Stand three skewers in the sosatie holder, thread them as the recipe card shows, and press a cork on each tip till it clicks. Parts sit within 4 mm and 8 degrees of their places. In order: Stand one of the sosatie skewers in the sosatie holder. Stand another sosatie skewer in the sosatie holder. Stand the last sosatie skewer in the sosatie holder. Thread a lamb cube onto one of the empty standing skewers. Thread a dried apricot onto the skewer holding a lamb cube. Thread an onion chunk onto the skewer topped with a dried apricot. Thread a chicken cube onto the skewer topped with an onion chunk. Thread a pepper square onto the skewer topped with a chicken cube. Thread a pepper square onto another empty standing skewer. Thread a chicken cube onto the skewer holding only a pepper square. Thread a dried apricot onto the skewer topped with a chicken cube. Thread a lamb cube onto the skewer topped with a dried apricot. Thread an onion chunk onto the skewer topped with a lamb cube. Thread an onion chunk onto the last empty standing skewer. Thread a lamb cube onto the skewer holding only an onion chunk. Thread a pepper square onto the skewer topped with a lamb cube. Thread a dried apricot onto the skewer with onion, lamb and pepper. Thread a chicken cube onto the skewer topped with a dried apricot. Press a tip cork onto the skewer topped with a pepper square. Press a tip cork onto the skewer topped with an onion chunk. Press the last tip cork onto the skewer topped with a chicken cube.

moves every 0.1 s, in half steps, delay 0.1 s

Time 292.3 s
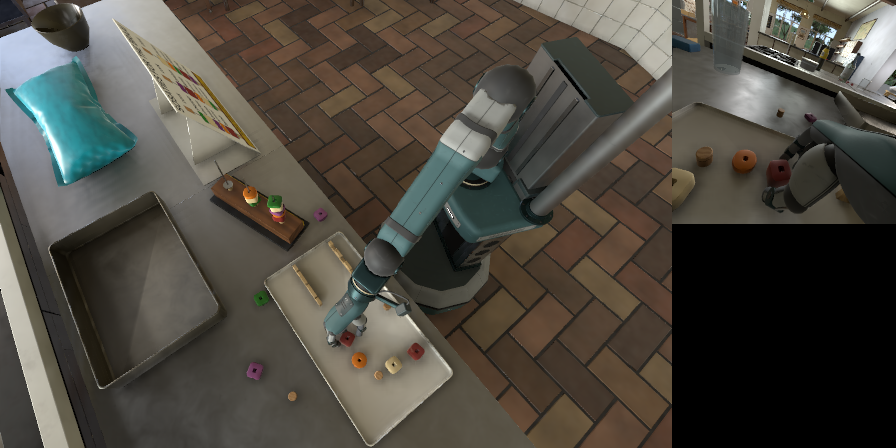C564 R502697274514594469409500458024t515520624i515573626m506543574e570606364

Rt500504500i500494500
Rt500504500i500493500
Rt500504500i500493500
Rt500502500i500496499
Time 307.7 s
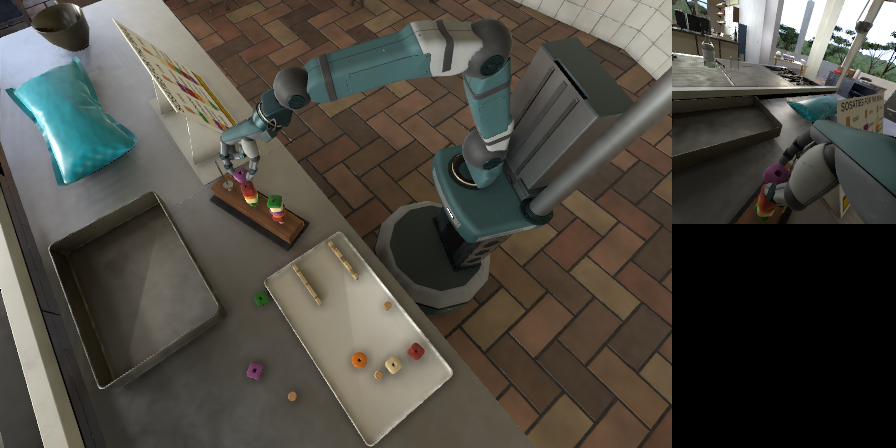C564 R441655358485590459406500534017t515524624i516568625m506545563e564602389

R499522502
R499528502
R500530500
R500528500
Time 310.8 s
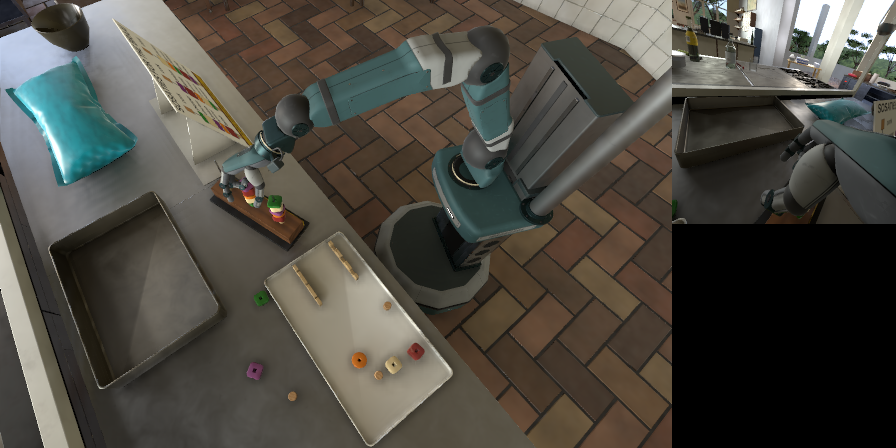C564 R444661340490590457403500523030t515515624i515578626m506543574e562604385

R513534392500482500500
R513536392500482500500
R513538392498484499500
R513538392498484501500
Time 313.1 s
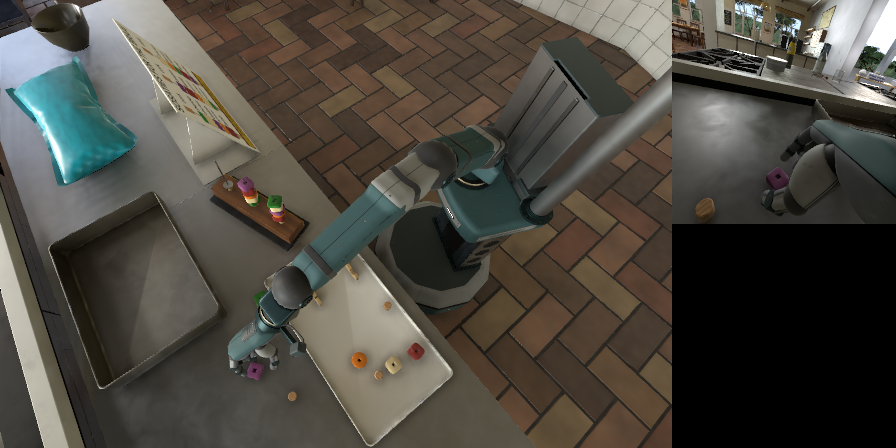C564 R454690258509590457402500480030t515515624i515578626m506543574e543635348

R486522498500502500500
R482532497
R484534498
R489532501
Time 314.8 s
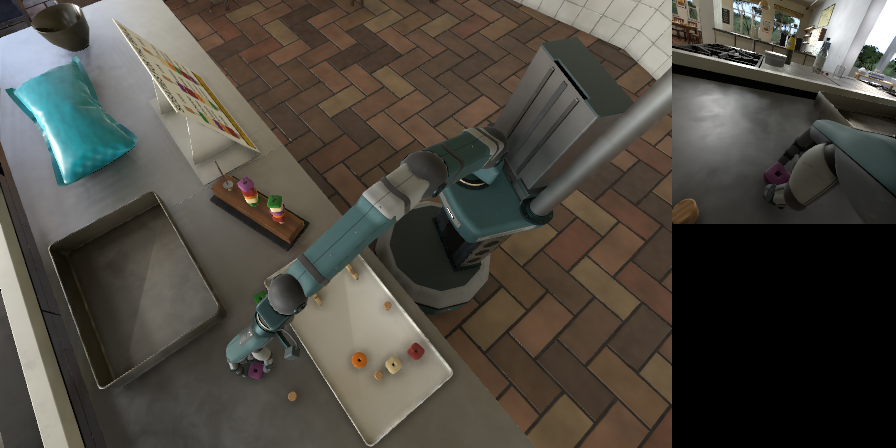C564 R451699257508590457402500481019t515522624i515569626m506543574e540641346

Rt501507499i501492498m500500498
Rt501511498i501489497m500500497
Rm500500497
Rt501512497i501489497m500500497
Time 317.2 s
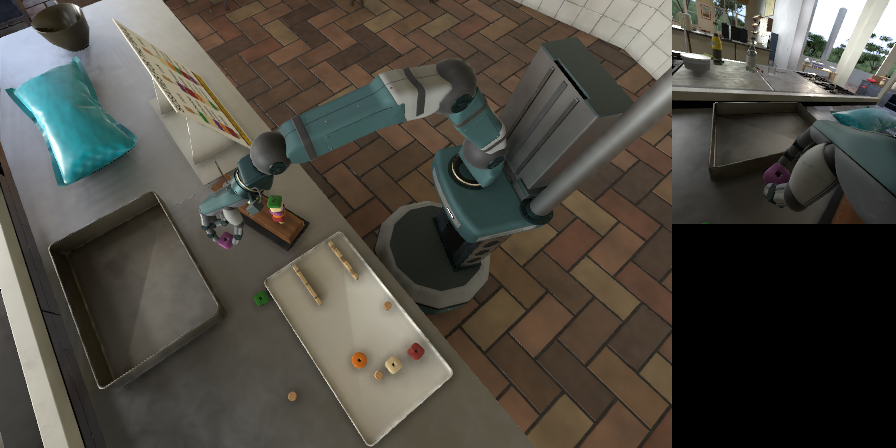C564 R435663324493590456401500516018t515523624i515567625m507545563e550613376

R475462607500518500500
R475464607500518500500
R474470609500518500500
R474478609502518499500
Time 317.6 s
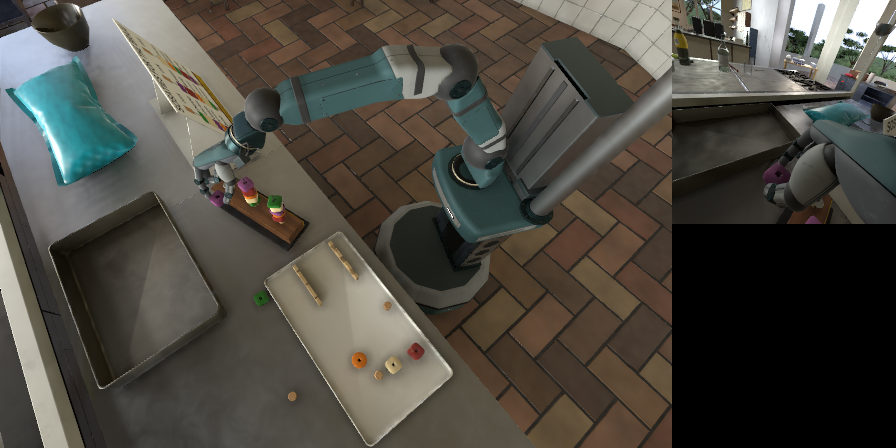C564 R429654348487590458405500530018t515523624i515567625m507545563e551610385

R476486603502516501500
R479498592502514501500t500511498
R485504571500512500500
R489506547500508500500
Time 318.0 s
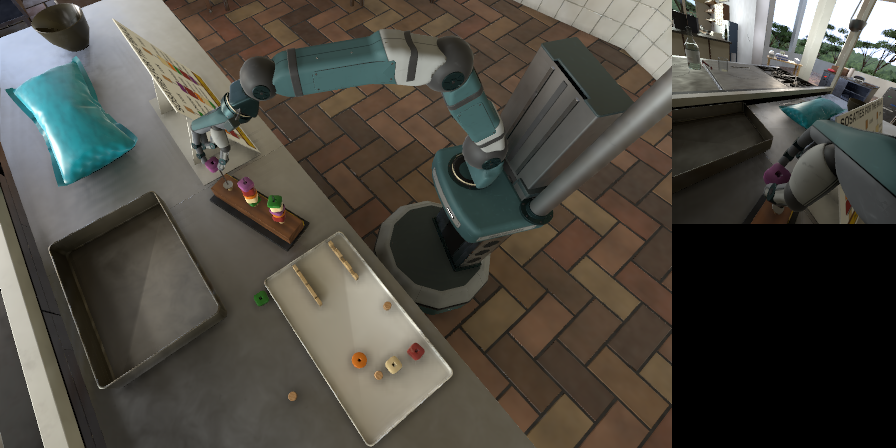C564 R425653366483590460408500539018t515523624i515567625m507545563e550610389

R493506527
R496504514500502500500
hold
R501500504
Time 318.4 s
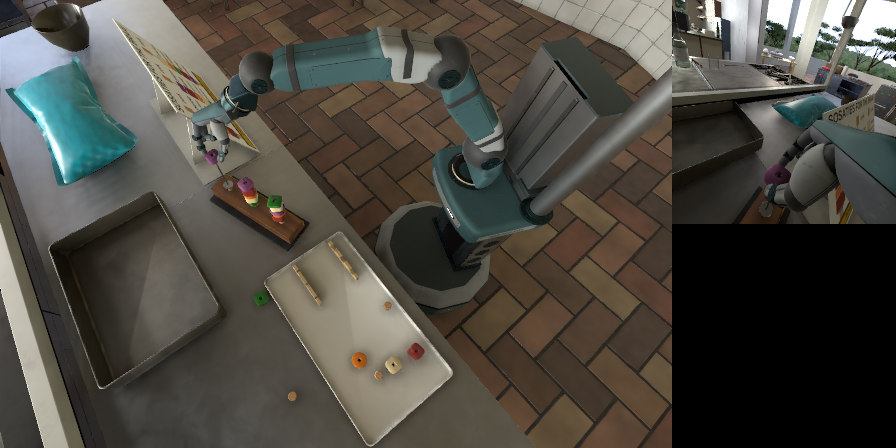C564 R423654370482590460409500542018t514523624i515567625m507545563e549611391

hold
hold
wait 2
R496506501
R494512500
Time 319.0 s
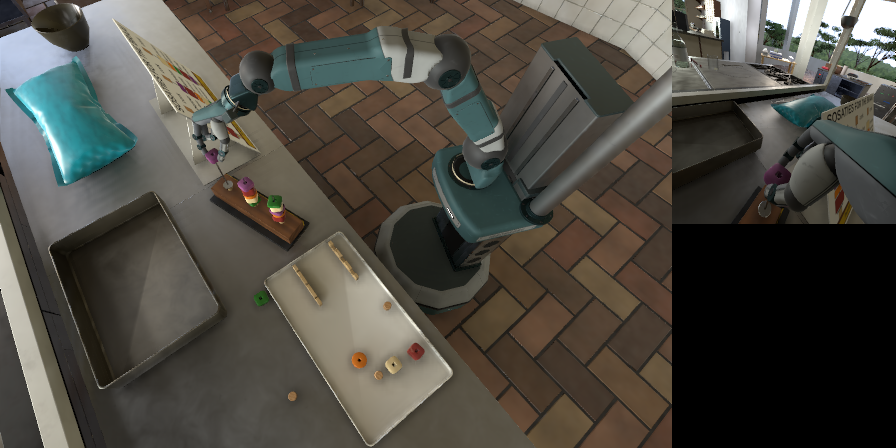C564 R423654371481590460409500542018t514523624i515567625m507545563e549611391

R494516500
R498518501
R500524500
R500532500
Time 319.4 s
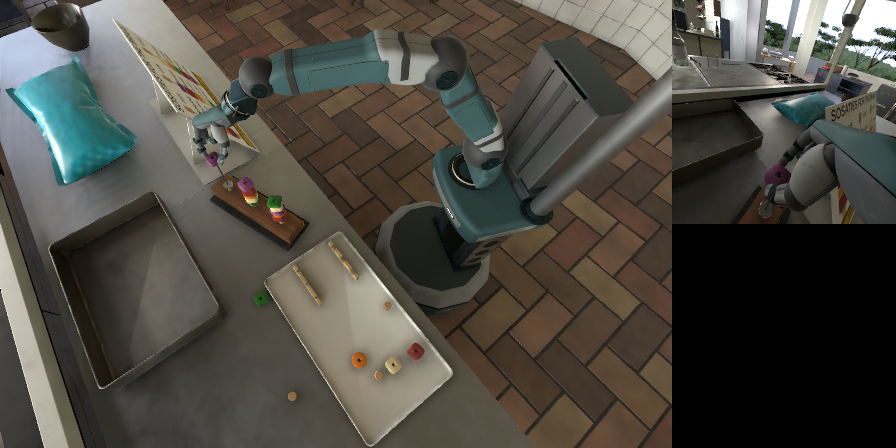C564 R422658371481590460409500542018t514523624i515567625m507545563e548611391

R500540500
R502552501
R500558500
R500562500
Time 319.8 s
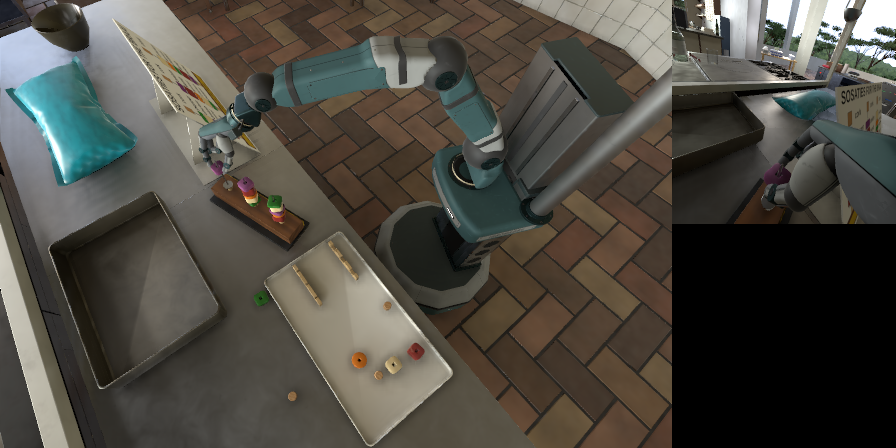C564 R423667371481590460409500542018t514523624i515567625m507545563e548612391

R500562500
R499556502
R499544502
R502532501
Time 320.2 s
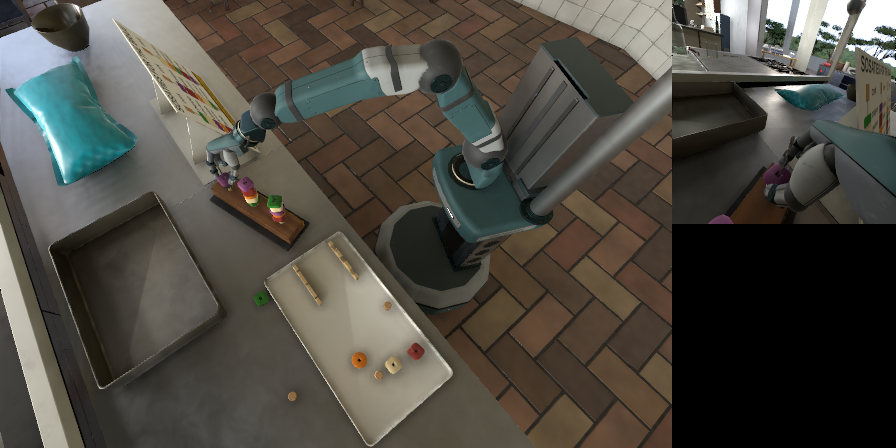C564 R422679371481590460409500542018t514523624i515567625m507545563e546613391

R500516500t503511498
hold
hold
hold
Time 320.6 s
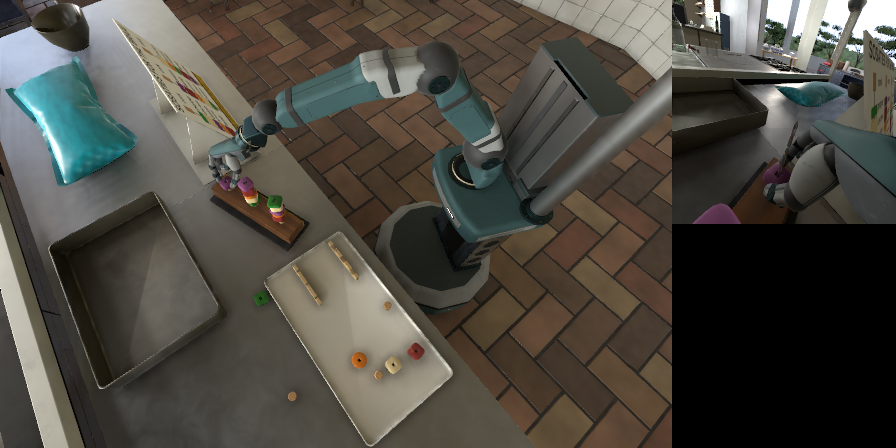C564 R422682371481590460409500542018t515523624i515566625m507545563e545614390

Rt500506499i501495499
Rt499500500i500500501
Rt500498500i500502500
Rt500496500i500504500
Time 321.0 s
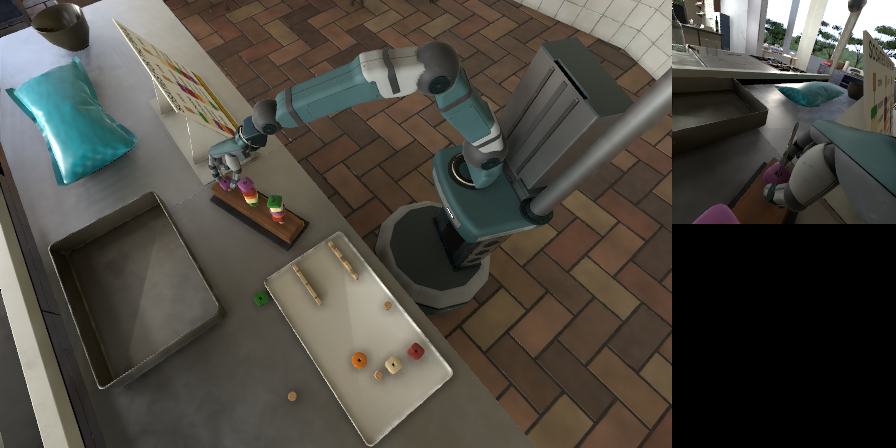C564 R422682371481590460409500542019t515522624i515568626m507545563e545614390

Rt500492500i500510499m500499503
Rm500500506
Rt500497500i500506500m500500506
Ri500501500m500500506
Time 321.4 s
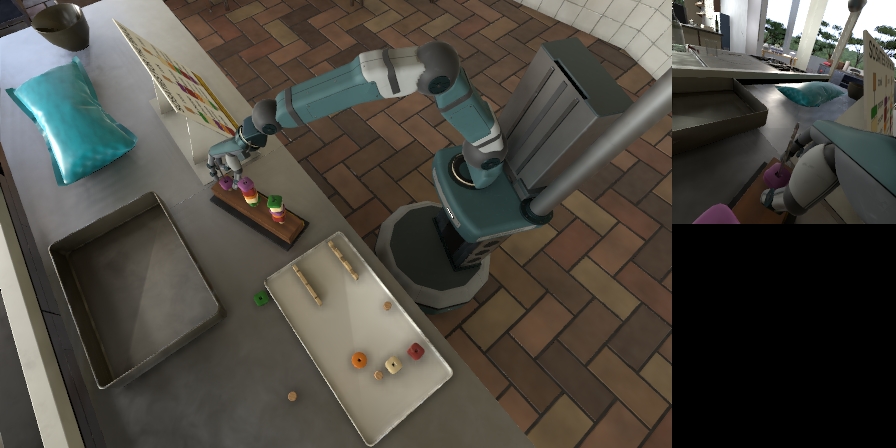C564 R422682371481590460409500542030t515515624i515577625m507544567e545614390

Rm500500505
Rt500501500m500499505
R501492502
R503480505500500500500
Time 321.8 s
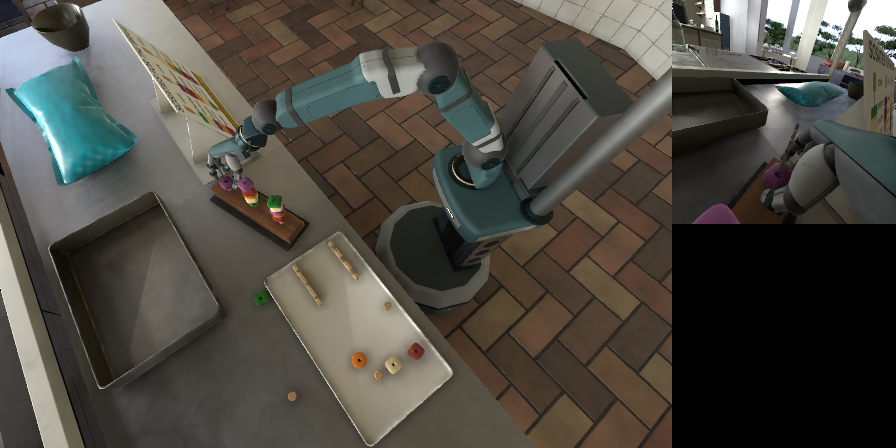C564 R422682371481590460409500542029t515516624i515577625m506543574e545614391

R504462507
R504448507
R503430505500502500500
R501412502
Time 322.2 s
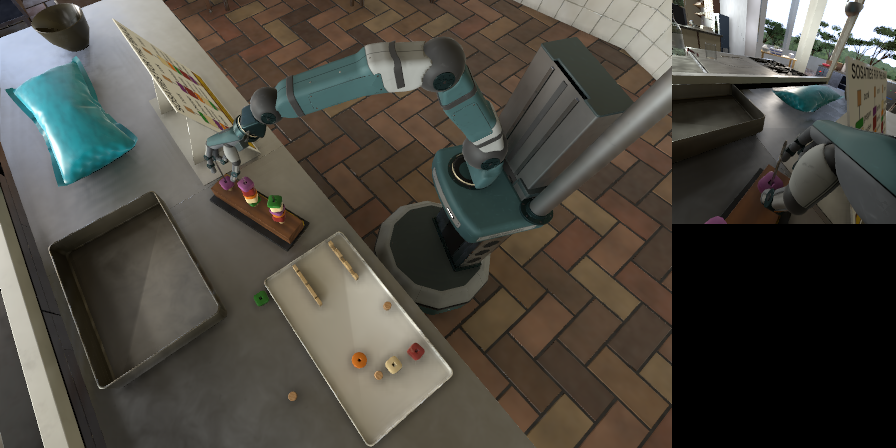C564 R423673372481590460410500543029t515516624i515577625m506543574e547612391

R510404494500498500500
R527406478502494501500
R547424459502490499500
R566446441501488498500
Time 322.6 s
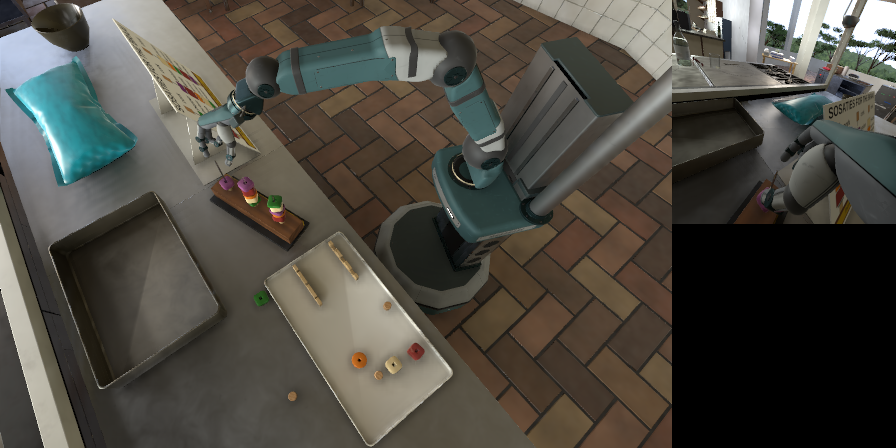C564 R429652368483590460408500540029t515516624i515577625m506543574e554608390

R577468432501486498500
R582480427502484499500
R583490425502482499500
R583496425502480499500
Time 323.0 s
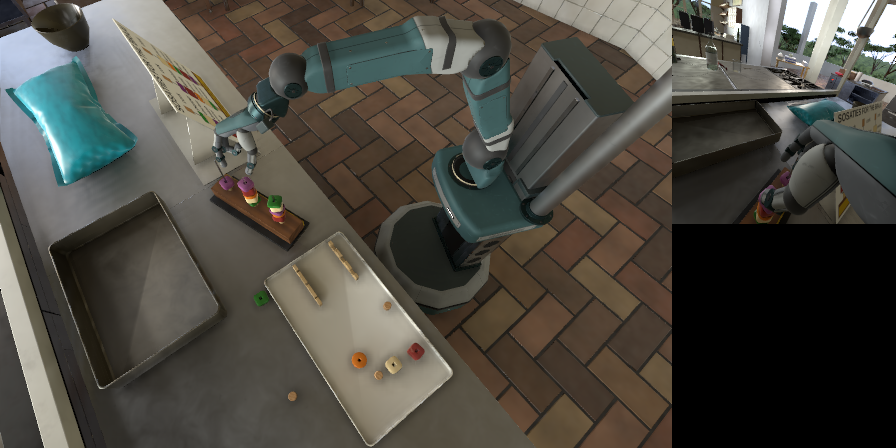C564 R443648356487591460405500531029t515516624i515577625m506543574e564603389

R583498423502480499500
R583498423502480499500
R583500423502480499500
R583500423502478499500
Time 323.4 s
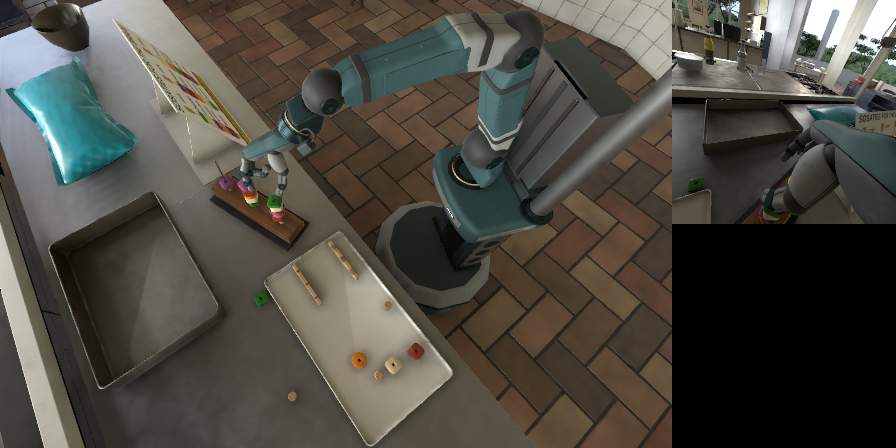C564 R463647339493591460401499515029t515516624i515577625m506543574e579598389

R584502421502478499500
R584506421502478499500
R584510421502476499500
R584514421502476499500
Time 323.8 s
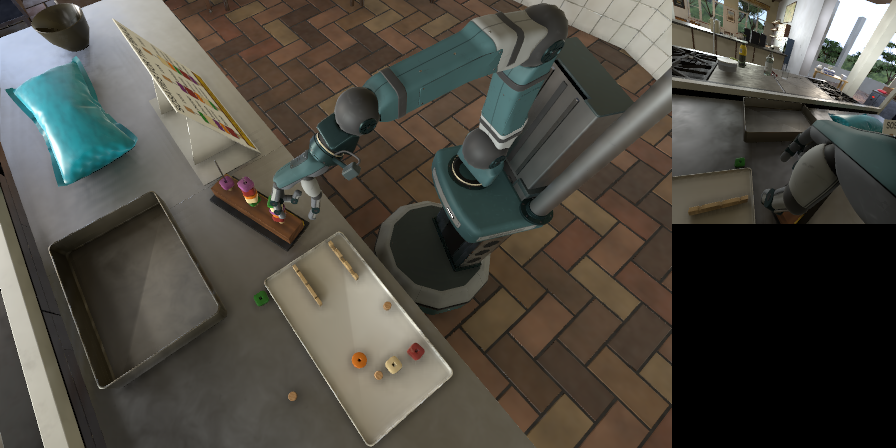C564 R480648324500592461400499498029t515516624i515577625m506543574e587596390

R583520423501476498500
R583526423500476500500
R583530425502476501500
R581536425502474499500
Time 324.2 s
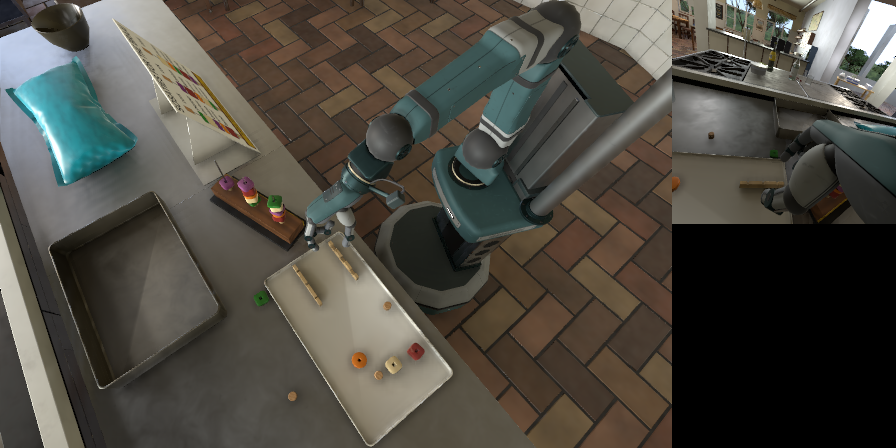C564 R495653311506592462401499483029t515516624i515577625m506543574e591596391

R579540424502476499500
R578546426500476500500
R579552430500476500500
R577556432500476500500
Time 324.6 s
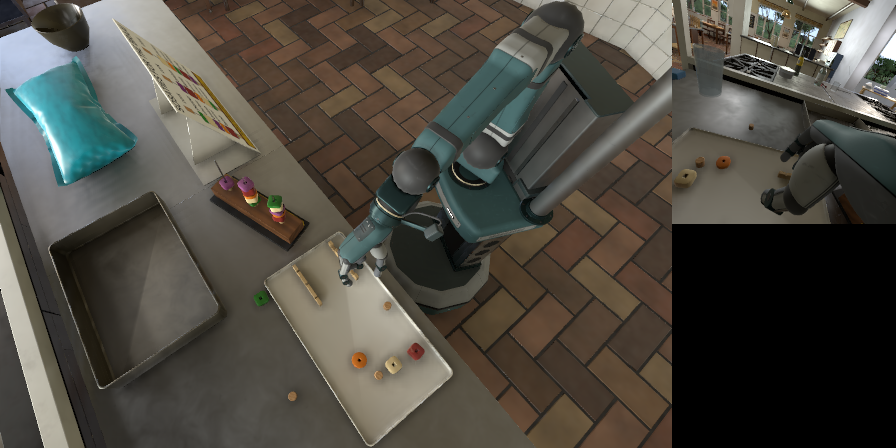C564 R514663295513593466407499464029t515516624i515577625m506543574e592596390

R575558431502478499500
R575558431502478499500
R574558433500478500500
R574558433499478502500
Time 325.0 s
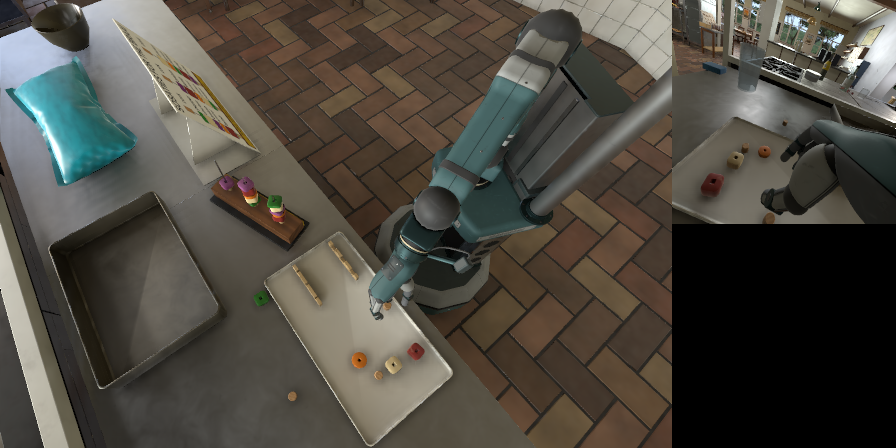C564 R529675282518594470414500449029t515516624i515577625m506543574e589597384

R569554438500480500500
R560548446500482500500
R547536459500488500500
R532524474500492500500
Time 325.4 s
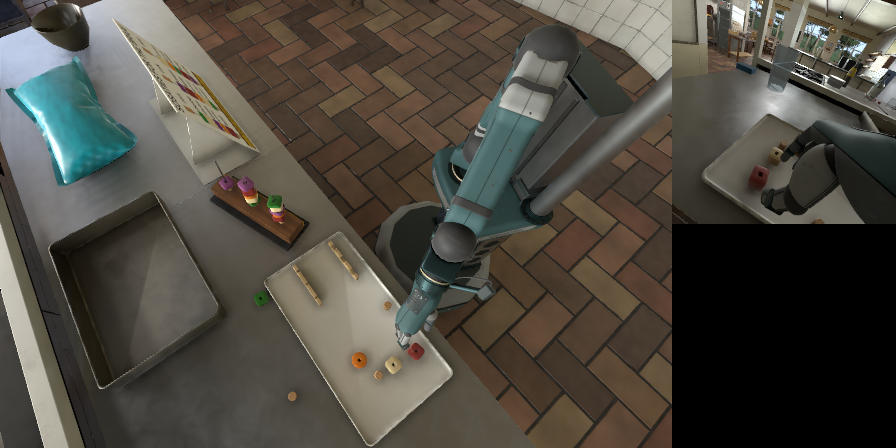C564 R540685271521594473421500439029t515516624i515577625m506543574e587598377

R521514485
R510506492500498500500
R505502495
hold
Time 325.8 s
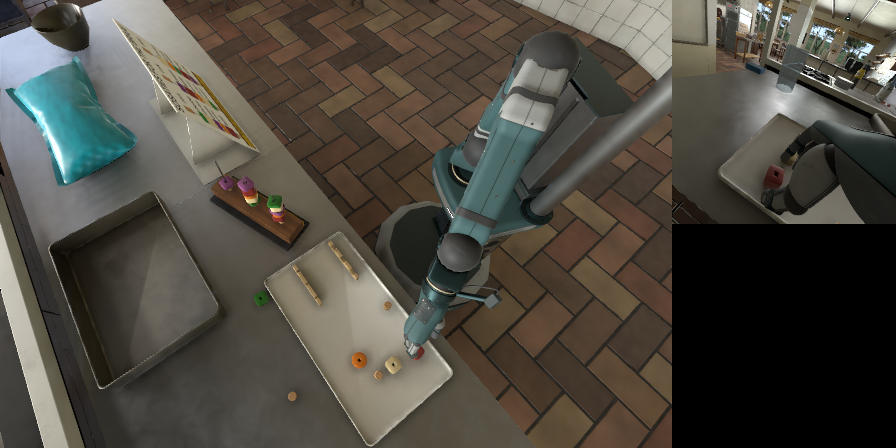C564 R543687269522594473423500437029t515516624i515577625m506543574e587599375

hold
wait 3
R493508496t500502500i500497500
R486518490t501506499i501493499m500500498
R484530489500502500500t500502500i500498500m500501500
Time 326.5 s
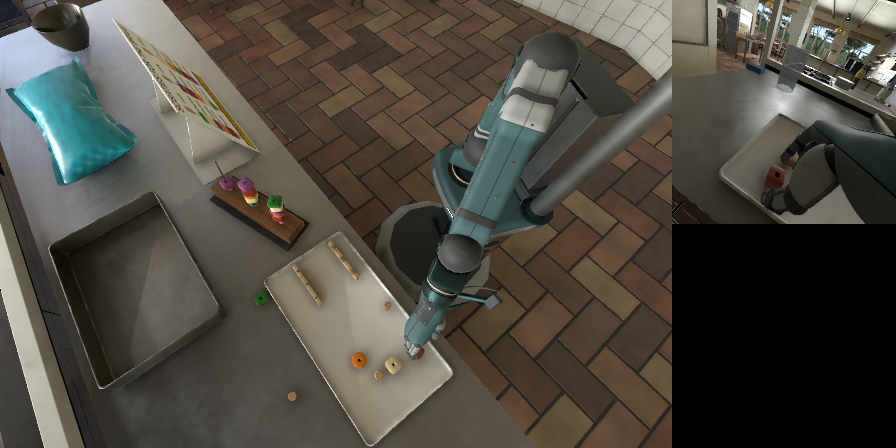C564 R543687269522594473423500437028t515517624i515577625m506543574e587599374

R488532492t500506499i500495499m500500499
R493530496t500499501i500502501m500500501
R496522499i500501500
R500512500t500498501
